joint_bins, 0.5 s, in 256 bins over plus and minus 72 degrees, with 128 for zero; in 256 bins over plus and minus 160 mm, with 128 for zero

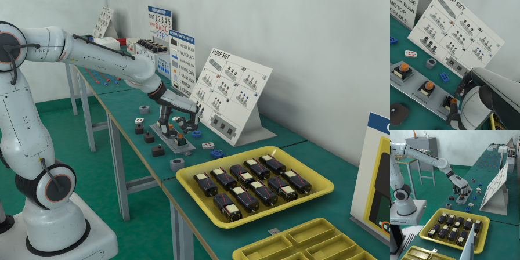R joints -10 -13 129 -38 38 35, 538 43 48, 1 -1 -100, 97 -25 1, 9, tips 24 45 154, 25 89 157, 9 61 105, -14 57 93, -31 56 84. Torso joints 308. Base. Camera -145 -846 585, 59 69 -42, 76 -65 -2

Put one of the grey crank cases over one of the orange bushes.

107 139 111 109 153 154 56 127 116 130 126 139 129 128 128 128 128 128 128 128 128 128 128 128 128 128
